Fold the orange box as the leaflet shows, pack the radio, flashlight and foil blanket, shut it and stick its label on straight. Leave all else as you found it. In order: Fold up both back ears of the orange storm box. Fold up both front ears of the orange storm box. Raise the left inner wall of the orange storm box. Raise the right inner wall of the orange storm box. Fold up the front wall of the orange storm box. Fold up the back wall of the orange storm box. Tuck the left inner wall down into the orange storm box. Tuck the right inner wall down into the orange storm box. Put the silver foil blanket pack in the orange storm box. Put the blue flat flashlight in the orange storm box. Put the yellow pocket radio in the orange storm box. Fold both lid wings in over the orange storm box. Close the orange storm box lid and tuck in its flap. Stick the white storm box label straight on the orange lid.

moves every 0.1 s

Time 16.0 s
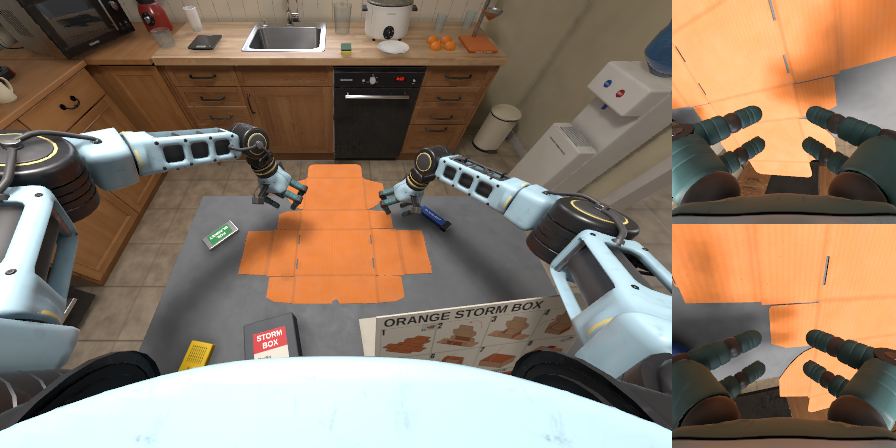C557 R546649359476597499403476498039t519473612i519527612m481527612r481473612e591573292 L465631352524597496407524528039t519527612i519473612m481473612r481527612e408549297 E500557

R497524500 L460555517497467501500
R498524499 L463557512499481501500
R499524499 L473560507
R500522499 L483560503
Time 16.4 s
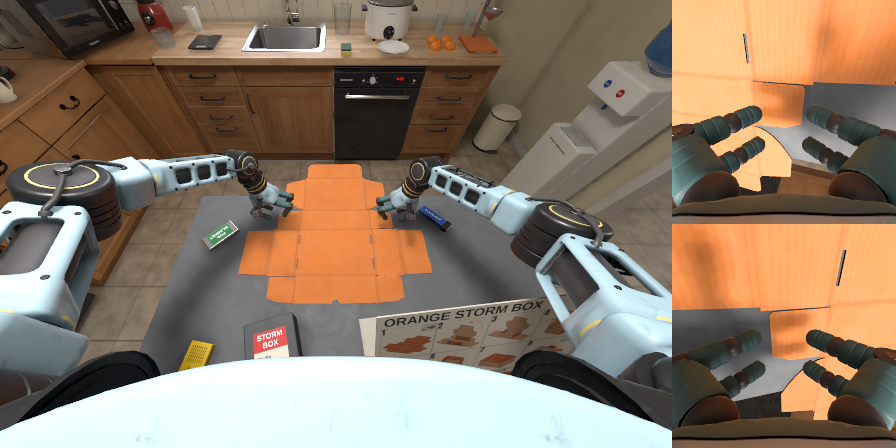C557 R545658359476597499403476498039t519473612i519527612m481527612r481473612e587577293 L452653357524597500403524498039t519527612i519473612m481473612r481527612e409560297 E500557

R500515499 L492544500
hold
R500502498 L500507499
hold
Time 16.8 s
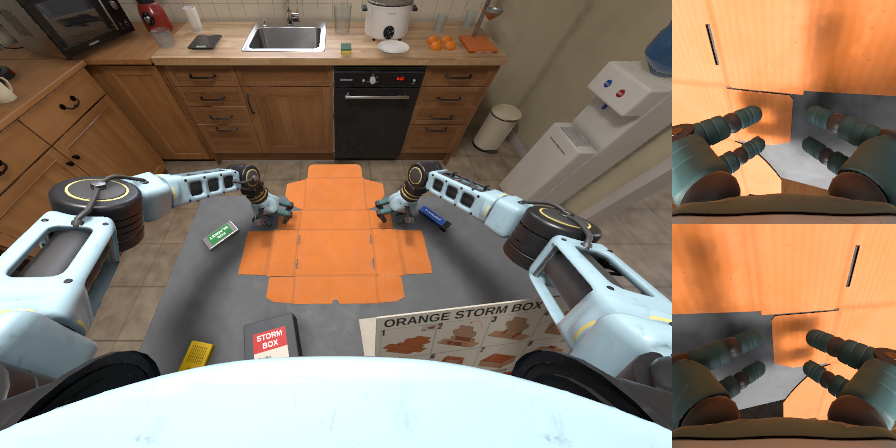C557 R545661359476597499403476498039t519473612i519527612m481527612r481473612e585579293 L450661357524597500403524498039t519527612i519473612m481473612r481527612e413567296 E500557

hold
hold
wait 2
R501499499 L501498498
hold
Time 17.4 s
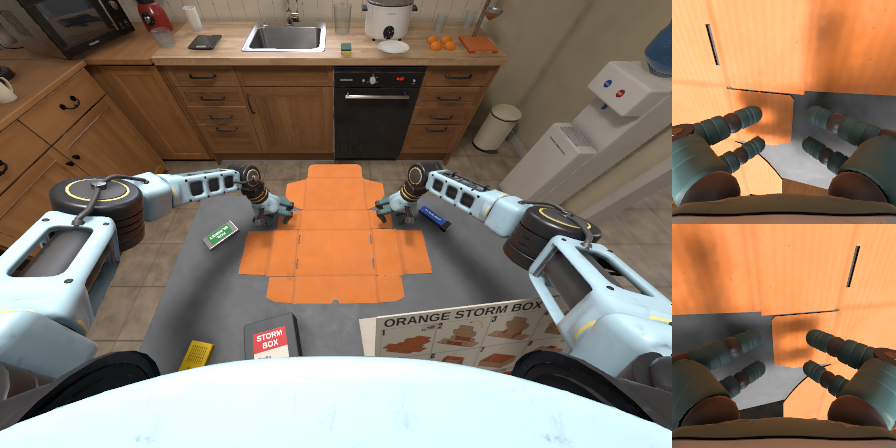C557 R545661359476597500403476498039t519473612i519527612m481527612r481473612e585579293 L450661358524597500403524499039t519527612i519473612m481473612r481527612e413567297 E500557

hold
hold
hold
Re497491506
Re497484510
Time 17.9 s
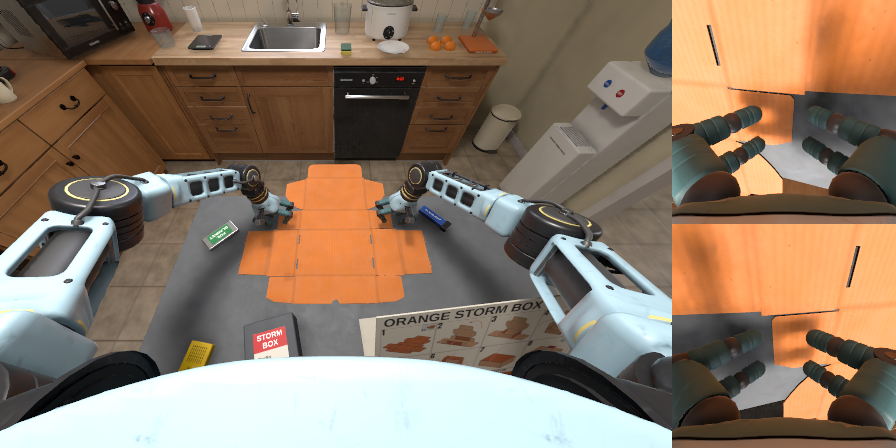C557 R545661359476597499403476498039t519473612i519527612m481527612r481473612e585578293 L450661357524597500403524499039t519527612i519473612m481473612r481527612e413567297 E500557

Re496479512
Re494479513
R500498499e492479512
Re491480511
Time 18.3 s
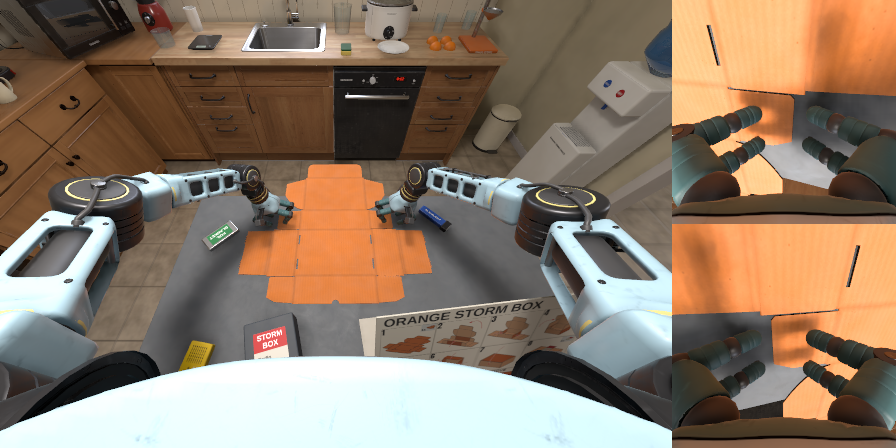C557 R545661359476597500403476498039t519473612i519527612m481527612r481473612e584571297 L451661357524597500403524499039t519527612i519473612m481473612r481527612e413567297 E500557

Re489481511
hold
Re492492506
R501499499
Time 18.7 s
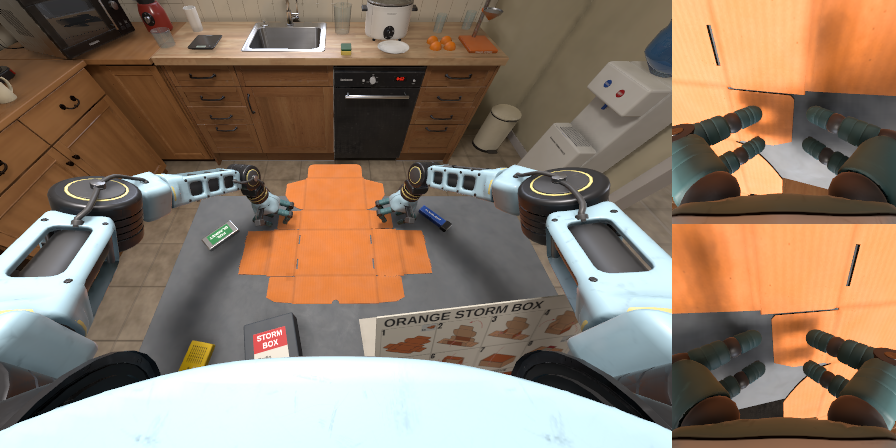C557 R546661359476597500403476499039t519473612i519527612m481527612r481473612e582565299 L451661357524597500403524499039t519527612i519473612m481473612r481527612e413567297 E500557

hold
hold
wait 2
R501500499 L501500500
R501502500 L502502502
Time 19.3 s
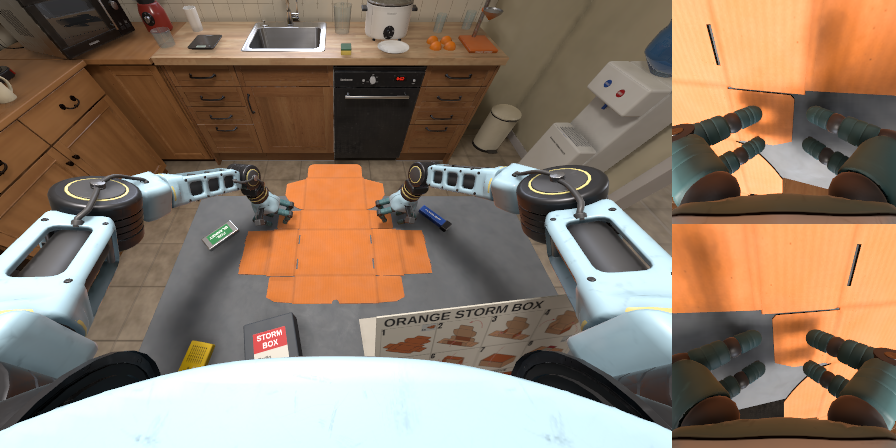C557 R546661359476597499403476498039t519473612i519527612m481527612r481473612e581564300 L451661358524597500403524499039t519527612i519473612m481473612r481527612e413567297 E500557

R502503501500501500500 L502503503
R502503501 L502504504
R501503500 L501504502
R500503499 L501504500500501500500
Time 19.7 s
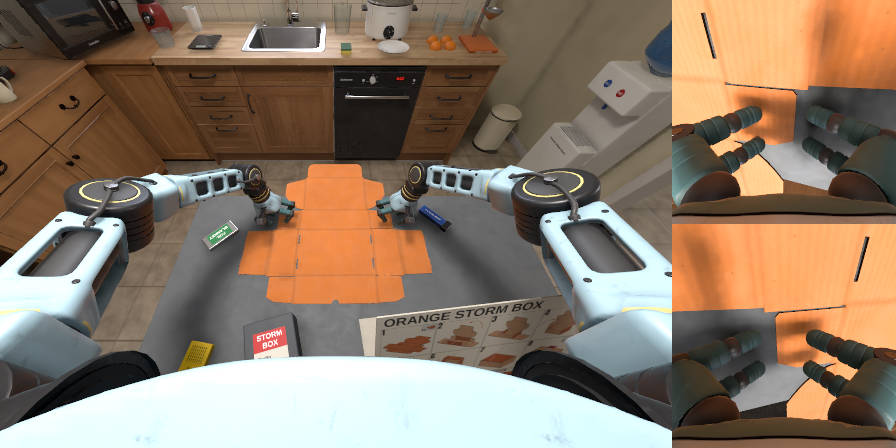C557 R546663360476597499403476499039t519473612i519527612m481527612r481473612e580566300 L451663359524597500403524499039t519527612i519473612m481473612r481527612e415568297 E500557

R500504498 L501503499
R500504498 L500503499
R500503499 L500503498
R500499499 L500499499
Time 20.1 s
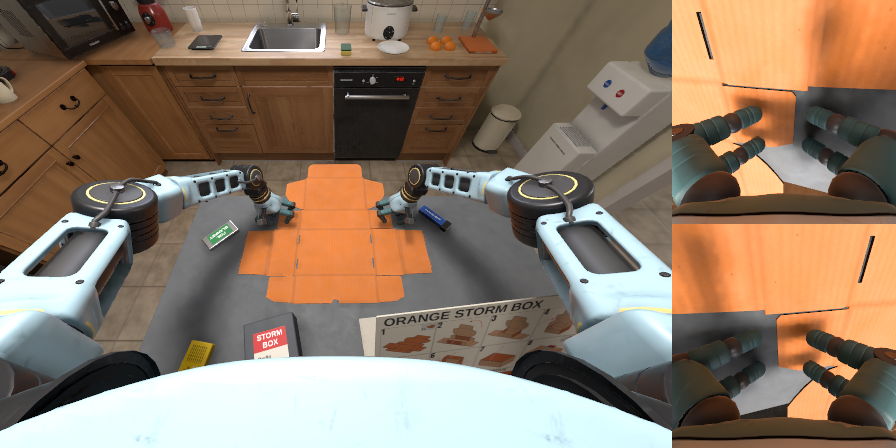C557 R546664360476597500403476499038t519473612i519527612m481527612r481473611e579567300 L451664360524597500403524500038t519527611i519473612m481473612r481526611e417570298 E500557

Lr500501501
Lt500501501
L500499498r500502501
hold
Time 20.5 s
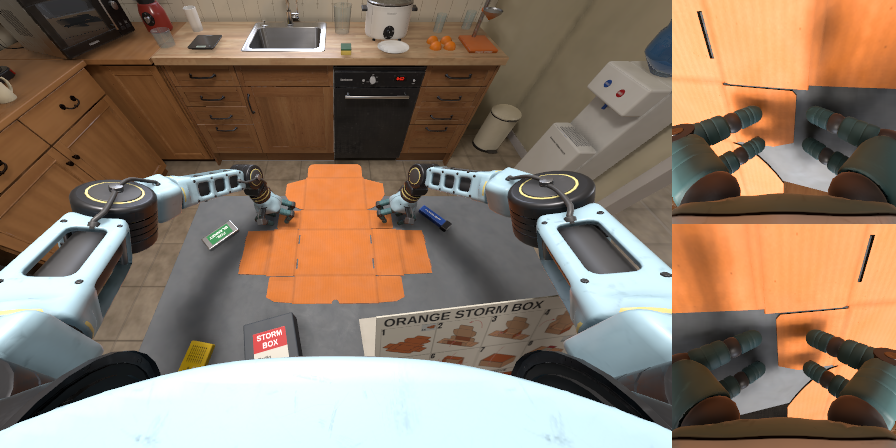C557 R546664360476597500403476499039t519473612i519527612m481527612r481473612e579567300 L451663359524597500403524500038t519527612i519473612m481473612r481527612e416569297 E500557

hold
R494499498 L506500498
R488499497 L512500498
R483499497 L517501498
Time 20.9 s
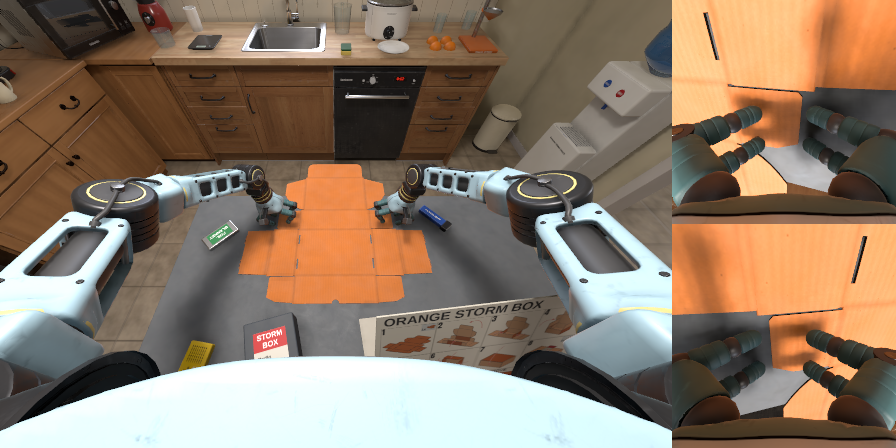C557 R544664360476597499403476499039t519473612i519527612m481527612r481473612e579567300 L453663359524597500403524500039t519527612i519473612m481473612r481527612e417569298 E500557

R483499497 L517500498
R488495498 L512496498
R493490498501500501500 L508491498
R494485498 L506487498500500499500
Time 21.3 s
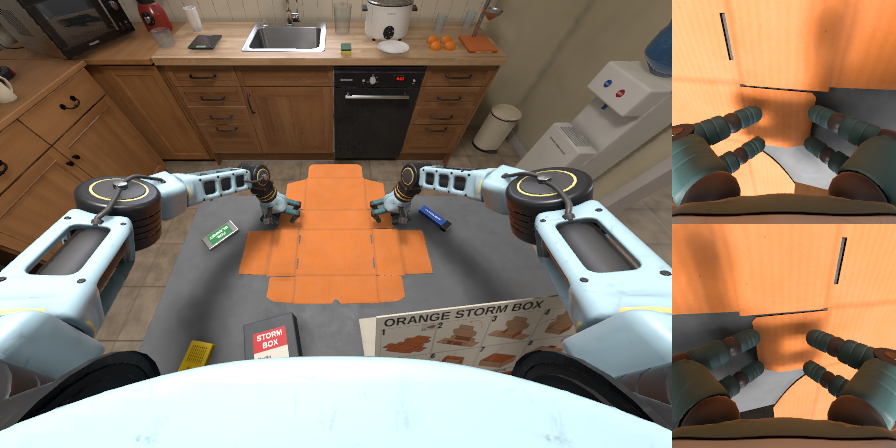C557 R541662360476597500403476499040t519471613i519527612m481527612r481471613e578566300 L456662359523597500403523499041t519529613i519473612m481473612r481530613e418568298 E500557

R494481498i500499499m500499499 L507481498500500498500t500499500i500501500m500501500r500499500
R491476498500500504500t500505498i500494498m500494498r500507497 L509476498500500496500t500495498i500506498m500506498r500493497
R488473498500500507500t500506497i500492496m500492496r500510496 L513472498500500493500t500492496i500510496m500510496r500488495
R483470498500500511500t500504499i500496499m500496499r500506498e510487498 L518470498500500489500t500494498i500506498m500506498r500492497
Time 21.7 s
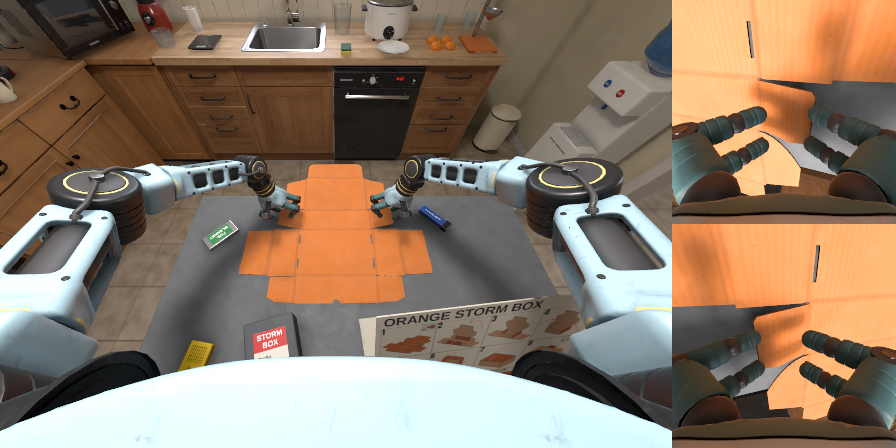C557 R539654360472596500404472499034t519472612i519522609m481522609r481472612e582561300 L458654359528596500404528499033t519528612i519479609m481479609r481528612e414564298 E500557

R477470498500500513500t500503499e509491498 L524470498500500486500t500496498i500501499m500501499r500494498
R471473498500500515500e506497499 L531474498500500485500t500498500i500498501m500498501
R466478498500500516500t500503499r500505498e502504500 L536479499500500484500t500497499r500495498
R462486498500500515500i500501501m500501501r500503499e496509501 L540486499500500485500
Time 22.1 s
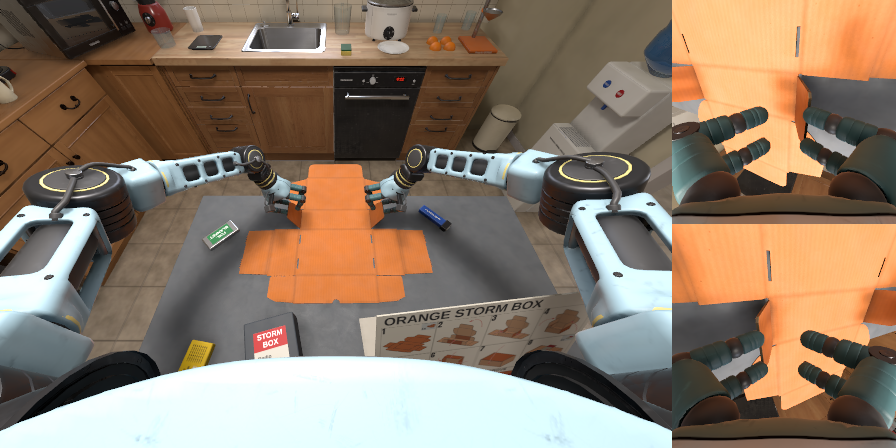C557 R530644360458591500409458499030t519476610i519522610m481522610r481476610e585558300 L467644360542591501409542499029t519523610i519478610m481478610r481523610e411562298 E500557

R459493498500500514500t500500501i500502501m500502501r500501500e491512501 L543494498500500486500t500501501i500498501m500498501r500499500
R457503498505500513500t500498501i500503501m500503501r500498501e491515501 L544503498505500487500i500497501m500497501r500502502
R458513497509500512500e491518500 L542513497509500489500t500504502i500497501m500497501r500503502
R463525497508500510500t500496502 L537525497508500491500i500497501m500497501r500504502
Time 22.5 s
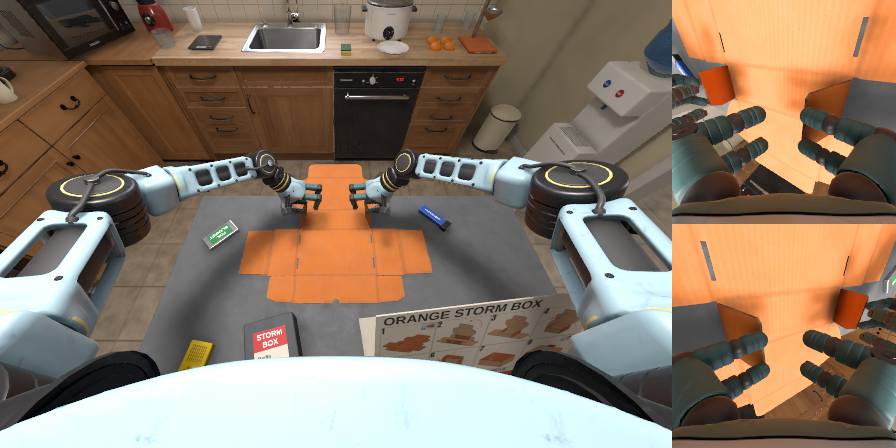C557 R516645360446584505416446496031t519478609i519525611m481525611r481477610e583562301 L482645360554584505416554502031t519523610i519476611m481476611r481523610e414566298 E500557

R470534497505499508500i500502501m500502501r500496502 L529535497505501492500
R481538499502500506500t500497501i500502500m500502500 L520538499502501493500t500504502i500497501m500497501r500504501
R491537498501500505500t500497501i500502501m500502501r500497501 L510537498501500495500
R497528497 L504528497t500503502
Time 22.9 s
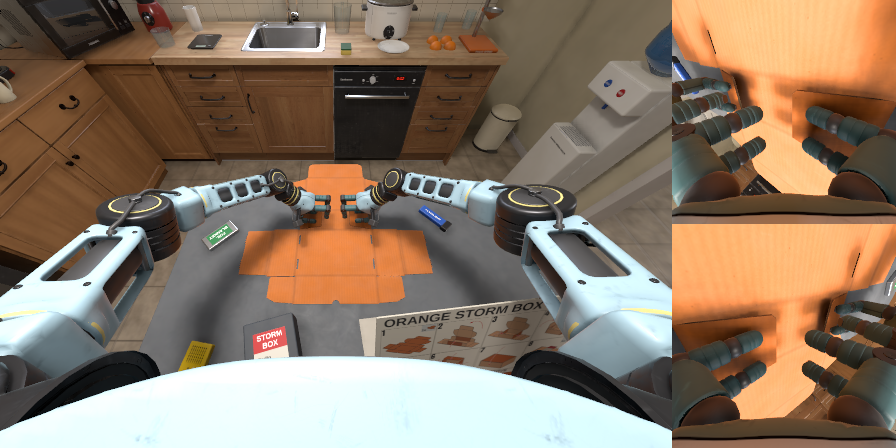C557 R509657359440580506420440495037t519473611i519526612m481526612r481473612e576572298 L488658359560580506420560504037t519527611i519473612m481473612r481527611e421575296 E500557

R500513497500500501500t500497501 L501513497
R499487499496500497500t500497502i500501500m500501500 L501488498496500503500t500504502
R499465499492500494500t500495503e501472510 L501466499492500506500t500506503
R505447495493501491500e516454511 L496448495492499508500t500505502
